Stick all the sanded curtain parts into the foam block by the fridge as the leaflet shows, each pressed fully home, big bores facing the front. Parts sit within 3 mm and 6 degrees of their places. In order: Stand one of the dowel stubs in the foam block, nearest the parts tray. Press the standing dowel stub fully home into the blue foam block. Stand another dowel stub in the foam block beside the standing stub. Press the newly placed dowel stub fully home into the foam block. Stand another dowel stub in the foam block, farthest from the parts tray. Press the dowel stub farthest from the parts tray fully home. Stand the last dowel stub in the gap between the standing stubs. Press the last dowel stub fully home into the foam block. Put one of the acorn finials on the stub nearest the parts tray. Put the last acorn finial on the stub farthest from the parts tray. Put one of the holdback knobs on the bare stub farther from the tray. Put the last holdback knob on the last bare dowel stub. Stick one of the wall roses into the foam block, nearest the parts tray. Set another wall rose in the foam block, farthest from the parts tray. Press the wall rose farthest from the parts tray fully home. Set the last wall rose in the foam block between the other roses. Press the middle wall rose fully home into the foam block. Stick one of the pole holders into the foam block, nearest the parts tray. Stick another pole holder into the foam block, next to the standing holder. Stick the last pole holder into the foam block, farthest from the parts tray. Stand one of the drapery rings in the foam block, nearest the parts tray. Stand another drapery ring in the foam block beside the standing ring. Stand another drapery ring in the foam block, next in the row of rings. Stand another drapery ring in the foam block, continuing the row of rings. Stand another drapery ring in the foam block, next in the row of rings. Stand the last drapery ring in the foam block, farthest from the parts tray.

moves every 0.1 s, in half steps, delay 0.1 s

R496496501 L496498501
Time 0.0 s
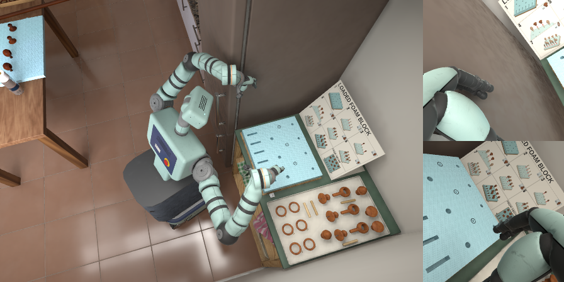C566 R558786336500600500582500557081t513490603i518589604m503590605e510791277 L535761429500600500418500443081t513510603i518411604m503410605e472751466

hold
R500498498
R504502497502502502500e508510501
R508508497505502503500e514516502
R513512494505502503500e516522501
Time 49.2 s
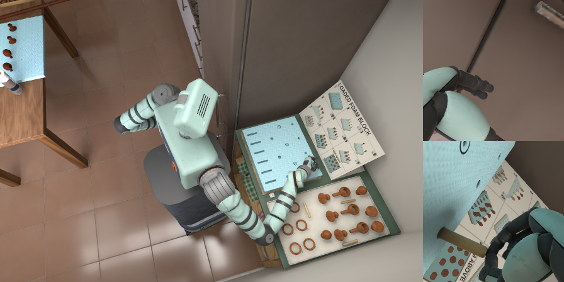C566 R625821361588548503498497600000t514535590i516542591m506537559e549803276 L445883459504594533408516465081t513510603i518411604m503410605e384792405

R502520499i503487491m500500498
R499512498t502508495i501493495m499500500
R499498496499500502500t501496499i499505499m500500502
R497480490498506509500t500488502i498514501m500500505
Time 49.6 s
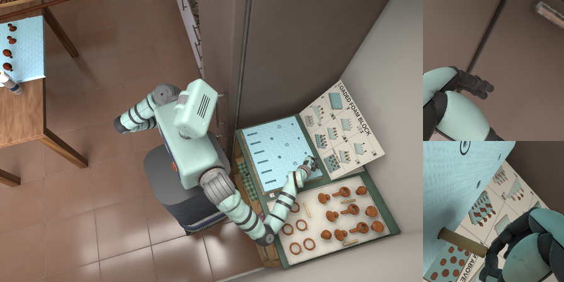C566 R625821361588548503498497600000t514535590i517542591m505537557e549802276 L446883459504594533408516465081t513510603i518411604m503410605e384792405

R495462481500514516500t500488501i497514501m500500505
R491466467503524528500t500491501m500500502
R488480456504532538500m500500501
R491490451507536542500
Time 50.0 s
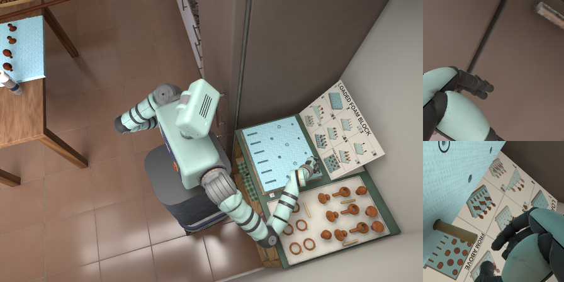C566 R624817356580560494509497600010t514524591i514556591m505537562e550799274 L446883459503594533408516465081t513510603i518411604m503410605e384792405

R493492450509536543500
R494494448511536543500
R494494448515536541500e500484485
R492494446519538540500
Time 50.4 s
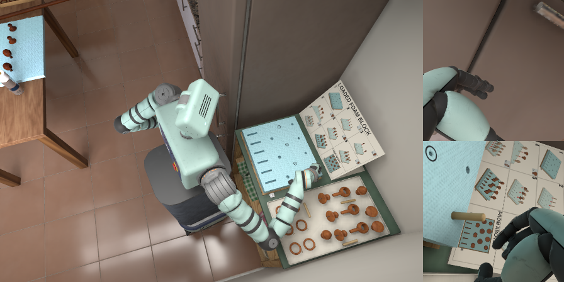C566 R621816344553583481537497593012t514522591i514557591m505537562e552795271 L446883459503594533408516465081t513510603i518411604m503410605e384792405

R490494447521538540500
R491496444524536537500
R493496444526536535500
R491498444527536532500
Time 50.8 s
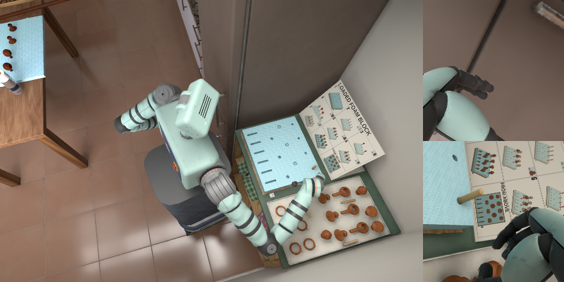C566 R618816332521597486562498578012t514522591i514557591m505537562e550791266 L446883459503594533408516465081t513510603i518411604m503410605e384792405

R491500444531536531500
R491508444534536528500e459504472
R489518443534536526500e453516477
R488534441535536524500
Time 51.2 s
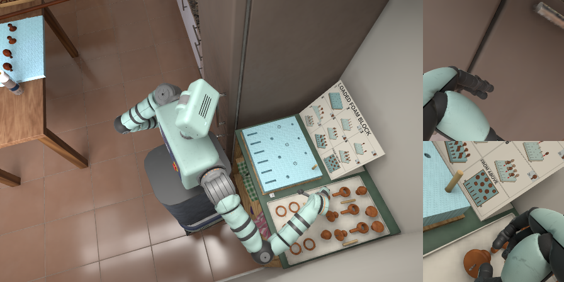C566 R616817320496600509582498557012t514522591i514557591m505537562e542789259 L446883459503594533408516465081t513510603i518411604m503410605e384792405

R489550445536536519500
R490570453533530514500
R492584463525524510500
R494576479514514507500
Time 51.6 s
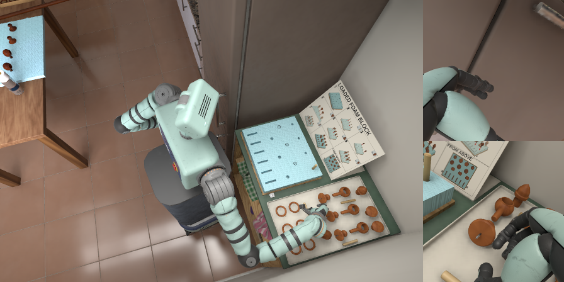C566 R613828309487592538594499534012t514522591i514557591m505537562e530797257 L446883459503594533408516465081t513510603i518411604m503410605e384792405

R496558493505506503500
R500530500e493522514
hold
hold
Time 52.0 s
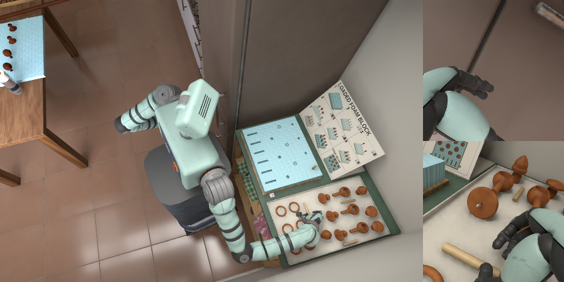C566 R612841306487588546596500527012t514522591i514557591m505537562e525804261 L446883459503594533408516465081t513510603i518411604m503410605e384792405

hold
R499498502
hold
R501506502
R501520504
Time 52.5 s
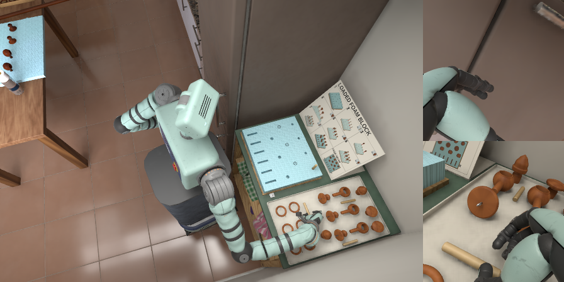C566 R612841306487588545596500527012t514522591i514557591m505537562e525805261 L446883459503594533408516465081t513510603i518411604m503410605e384792405

R499528504
R499528502
R501518502
R501506502
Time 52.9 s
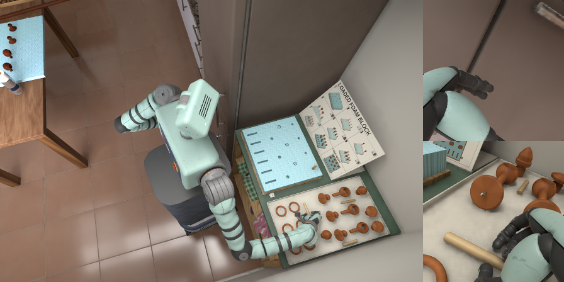C566 R612847306487588545596500527012t514522591i514557591m505537562e525807263 L446883459503594533408516465081t513510603i518411604m503410605e384792405

hold
Rm500500502
hold
Rt500505500i500495500
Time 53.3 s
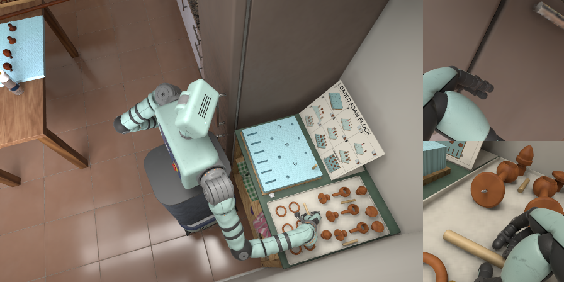C566 R612848306487588545596500527012t514522591i514557591m506536561e525807263 L446883459503594533408516465081t513510603i518411604m503410605e384792405

hold
hold
Ri500495500
Rt500501500
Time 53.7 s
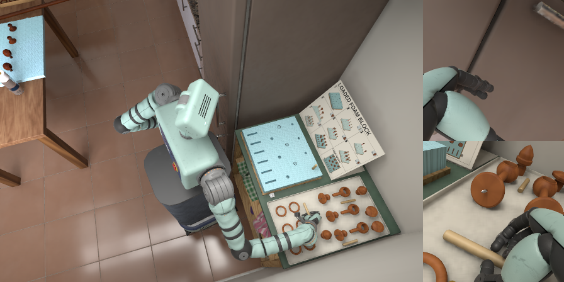C566 R612848306487589545596500527006t514526591i515552591m506536561e525807263 L446883459503594533408516465081t513510603i518411604m503410605e384792405

Rt500502500i500495500
Rt500498500i500499500
Rt500500499i500498499m500500501
Rt501503497i501496497m500500498
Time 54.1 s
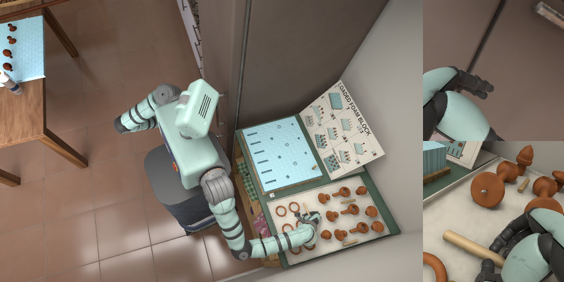C566 R612848306487589545596500527003t514527591i515549592m506536561e525807263 L446883459503594533408516465081t513510603i518411604m503410605e384792405

Rt501503498
R500498500t501504498i501495498m500500497
R500490500t500504499i500496499
R500482500t500503499i500497500m500500497
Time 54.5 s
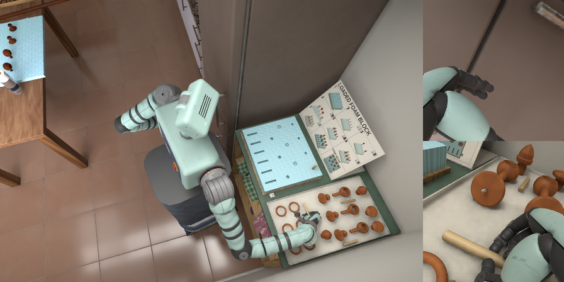C566 R612848306487588545596500527002t515527590i516547590m506537558e525807263 L446883459503594533408516465081t513510603i518411604m503410605e384792405

R500478500t500502500i500499500
R499482502m500501499
R499490502m500500501
hold
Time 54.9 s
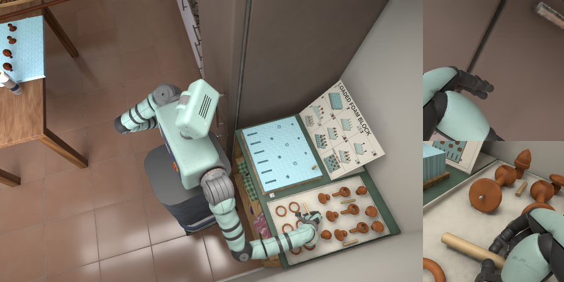C566 R612845306487588545596500527003t515527590i515548592m506537555e525806262 L446883459503594533408516465081t513510603i518411604m503410605e384792405

hold
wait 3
R501496504
hold
hold
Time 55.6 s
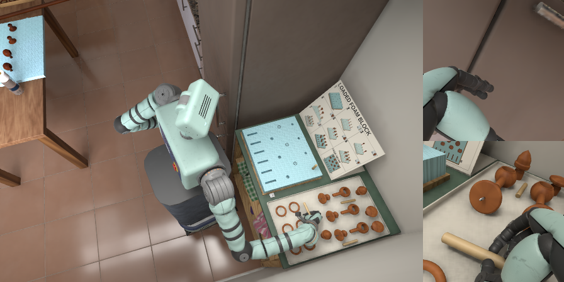C566 R612844307487588545596500527003t515527590i515548592m506537556e525806262 L446883459503594533408516465081t513510603i518411604m503410605e384792405

hold
R501474502500498500500
R500446508498496499500
R501424520489490497500
R503412536481482493500e537458484
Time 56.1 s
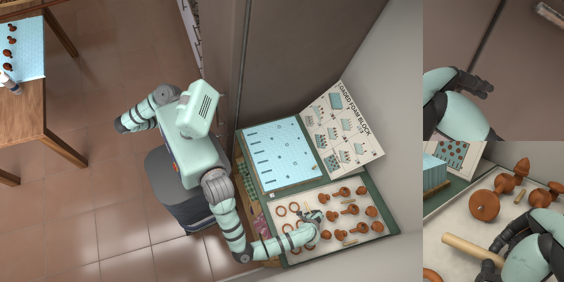C566 R612839307487589544596500529003t515527590i515548592m506537556e526803260 L446883459503594533408516465081t513510603i518411604m503410605e384792405

R504418555474472488500t500503499i500497499
R504430569469464484500t500503498m500501499
R504446576468462480500t501504498i501496498
R504462576469460477500m500501498
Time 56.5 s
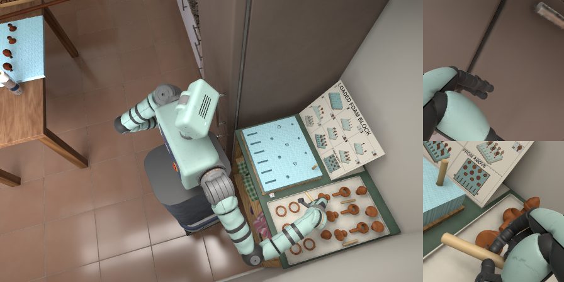C566 R613822318489597523588499548003t514527590i515548592m506537556e537793258 L446883459503594533408516465081t513510603i518411604m503410605e384792405

R503476574470460475500
R501486574472460472500m500500498e544506542
R499492575473460470500e535516545
R499496575477460467500t500503499e528518544
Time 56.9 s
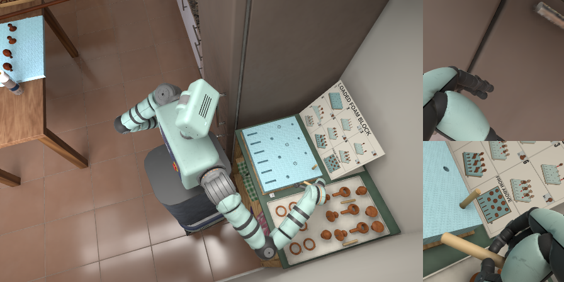C566 R614817333505600498569498572003t515527590i516547591m506538554e549791265 L446883459503594533408516465081t513510603i518411604m503410605e384792405

R501498572481460466500i500497499e522520542
R500498570482460465500i500498499m500500501e517522539
R498500569486462462500
R498500571488460462500i500497498
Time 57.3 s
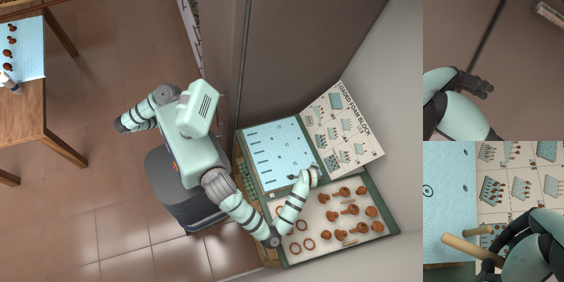C566 R616816349533594488543497590003t515527590i515547592m506538553e554795275 L446883459503594533408516465081t513510603i518411604m503410605e384792405

R500500568490460461500t501504499i501496498
R499502566494460460500m500500499
R499502566497460459500t500505498i501495498
R501502566502460460500
